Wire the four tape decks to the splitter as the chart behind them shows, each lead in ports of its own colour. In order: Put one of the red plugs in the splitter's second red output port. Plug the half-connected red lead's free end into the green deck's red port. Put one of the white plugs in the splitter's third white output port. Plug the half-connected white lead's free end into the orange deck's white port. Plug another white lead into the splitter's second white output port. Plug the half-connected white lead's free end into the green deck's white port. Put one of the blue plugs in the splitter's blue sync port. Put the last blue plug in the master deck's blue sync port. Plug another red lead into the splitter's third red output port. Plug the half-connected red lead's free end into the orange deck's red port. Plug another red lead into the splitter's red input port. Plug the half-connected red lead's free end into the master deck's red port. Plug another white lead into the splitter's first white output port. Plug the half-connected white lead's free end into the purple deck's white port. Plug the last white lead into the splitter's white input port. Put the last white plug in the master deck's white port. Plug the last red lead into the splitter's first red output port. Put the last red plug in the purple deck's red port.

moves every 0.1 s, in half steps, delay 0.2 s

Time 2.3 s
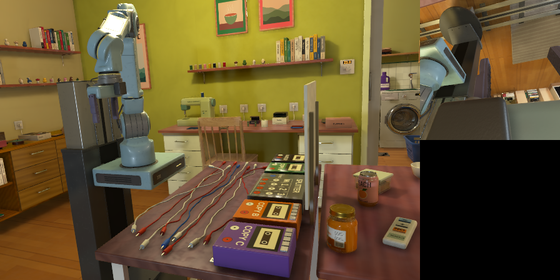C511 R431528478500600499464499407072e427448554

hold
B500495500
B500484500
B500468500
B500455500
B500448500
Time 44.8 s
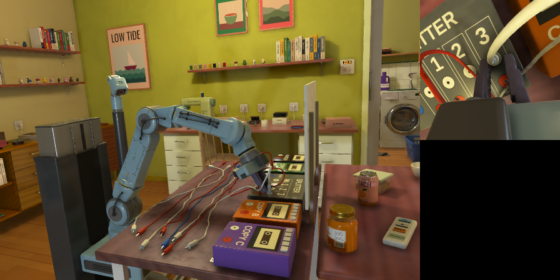C511 R543589475544582464437500422019e449537530

R493478512
R487462515
R479446517498494506500
R475436519497488514500
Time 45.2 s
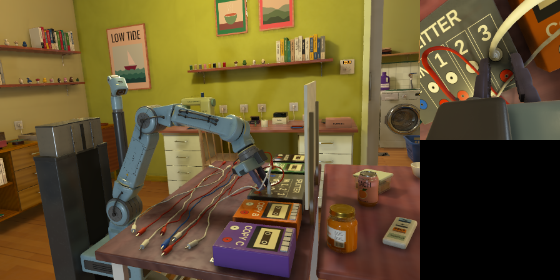C511 R542585477544582464437500422027e448536531

R471438520495482522500
R469448518493478526500
R465456516492476529500
R459460514492474529500
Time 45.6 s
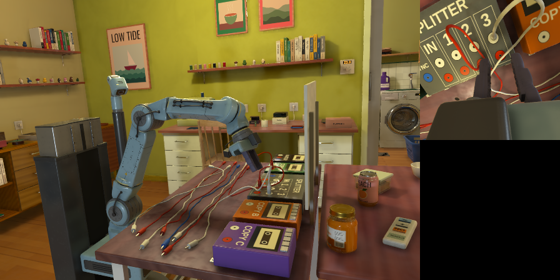C511 R537574480539586466444493417027e444535533

R451468513494474530500
R445474511494476530500
R444478509492476529500
R440480503492476529500
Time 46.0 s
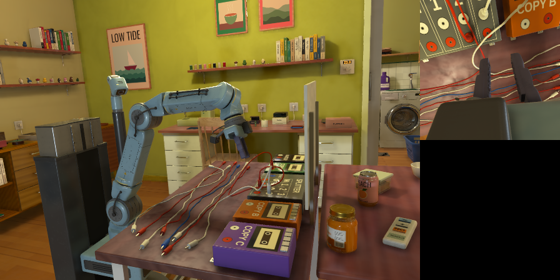C511 R528565484526591467463477410027e442534534

R441484491494476530500
R445490479494476530500
R450494467492476529500
R456500458492476529500
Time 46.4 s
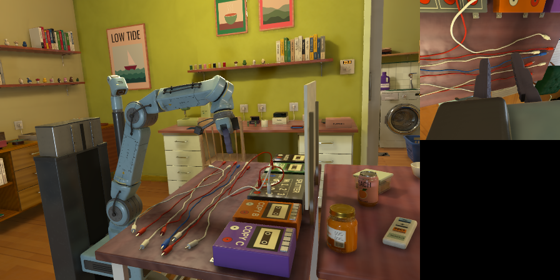C511 R514561483510593465489466407027e438532536

R463504450494476530500
R469506446494476530500
R473510441492476529500
R475512443492476529500
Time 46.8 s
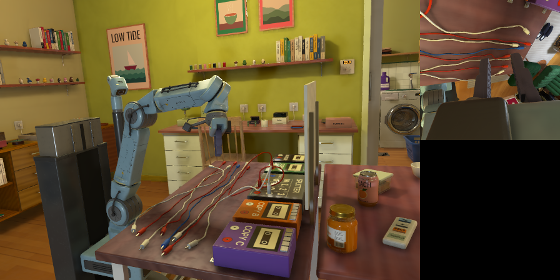C511 R504561474497592460514461409027e437532534

R477516443492474529500
R479518445492474529500
R479520445492476529500
R481526445494476528500
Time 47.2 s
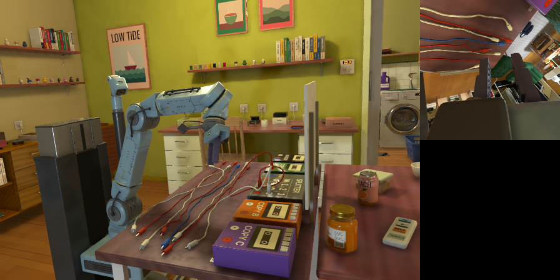C511 R499563462486587453539461416027e440534531

R481528449494476528500
R481530451492476529500
R483536453492476529500
R483536455492476529500
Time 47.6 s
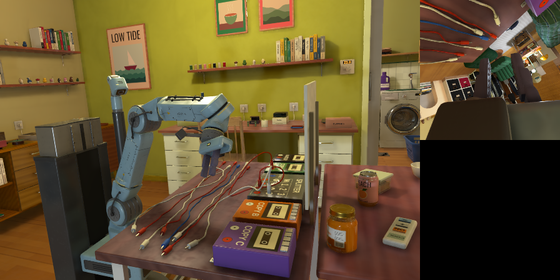C511 R495569450476580445561469427027e442535527

R486540457492476529500
R486542461491476527500
R486546465491476527500
R486548471494476528500
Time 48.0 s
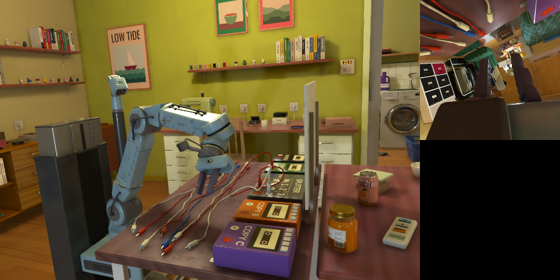C511 R491578441470571436579480442027e444536525

R491552476494476528500
R491550484493478524500
R493540490495484516500
R496528494496492508500
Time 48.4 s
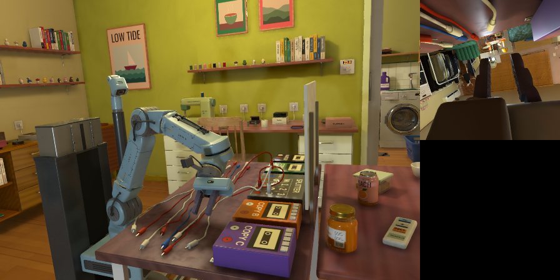C511 R489588434469561427590495457027e445537523

R498516496
hold
hold
hold
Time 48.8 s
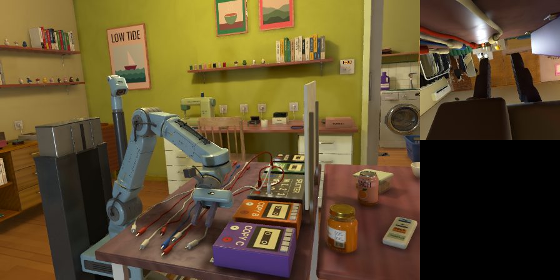C511 R488593433470557424593500463027e446538523

R498498500502504496496
R498498500505510490500
R500498498509518483500
R500498498511524477500
R498496498511526475500
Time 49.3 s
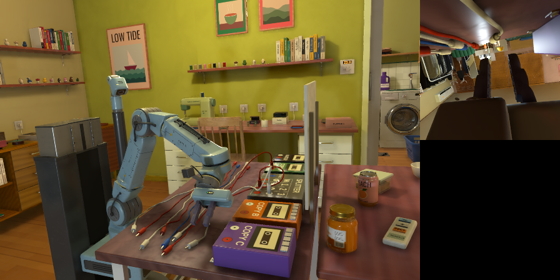C511 R488593433469560426591497459023e446538522

R498494498511526473500
R502496500513526473500
R500496498513526473500
R500496498511526475500
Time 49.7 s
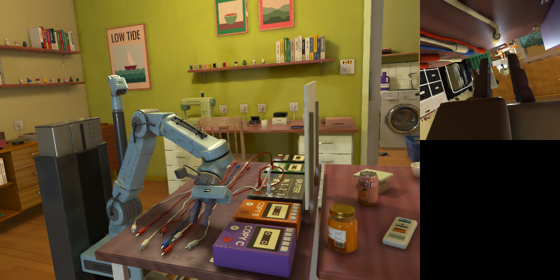C511 R488592433468569435582487445023e446539519

R498496498511526475500
R500496500513526473500
R500494498513528473500
R502494498511526475500
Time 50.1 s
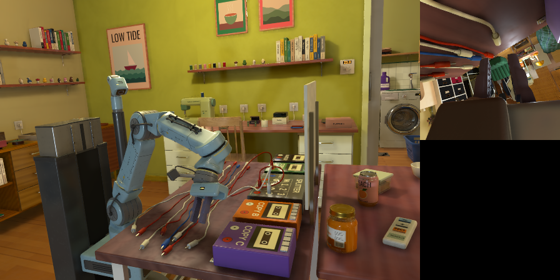C511 R488592433472582449564477427023e446540516

R500494498511526475500
R500494498511526473500
R500496498513526473500
R502496500513526473500
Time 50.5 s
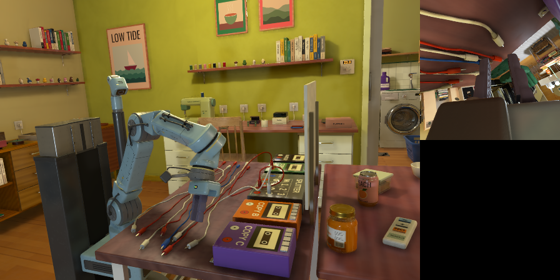C511 R488590432480590462543473414023e445541513

R502494498511526473500
R502494498511526475500
R500492496513526475500
R500494496513526473500
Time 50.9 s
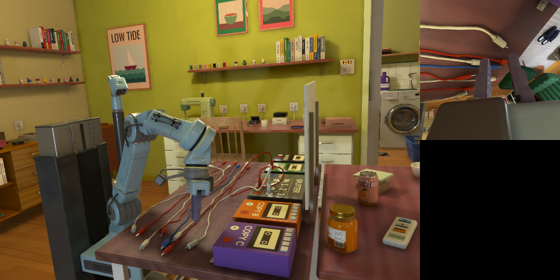C511 R488589432491595471523474406023e442541510

R500494498511526473500
R502494498511526475500
R502492496513526475500
R502492496513526473500
